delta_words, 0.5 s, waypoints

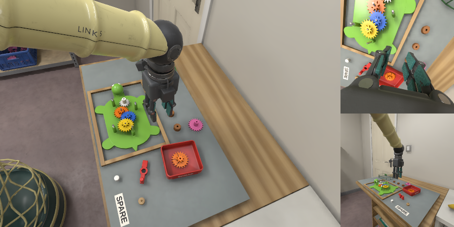R -3 474 355, -1 100 1, 88 0 47, 40. Camera 594, 5 81 58, 100 -6 0

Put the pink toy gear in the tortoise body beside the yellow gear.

R right 119 down 28 away 13 ccw 8 close 9
